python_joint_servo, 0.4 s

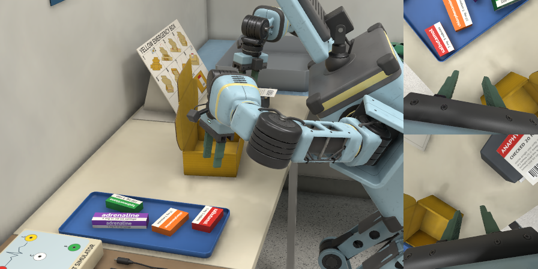R joints 153 58 -96 125 -71 89 -68, 422 -229 995, 14 9 -99, -69 -71 -16, 40. L joints 151 51 -100 119 -79 93 -78, 464 235 975, 15 8 -99, 58 -82 2, 50. Torso joints 319. Base. Camera 224 1590 1690, 17 -89 -42, -98 -17 -4
right.servo_j([2.667, 1.014, -1.667, 2.187, -1.237, 1.557, -1.186])
right.gripper.move(0.040)
left.servo_j([2.635, 0.883, -1.744, 2.075, -1.372, 1.621, -1.358])
left.gripper.move(0.050)
torso.move(0.319)
base.move(0.000, 0.000, 0.000)

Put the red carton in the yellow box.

right.servo_j([2.666, 1.016, -1.668, 2.187, -1.237, 1.557, -1.188])
left.servo_j([2.616, 1.040, -1.792, 2.055, -1.427, 1.689, -1.122])
left.gripper.move(0.061)
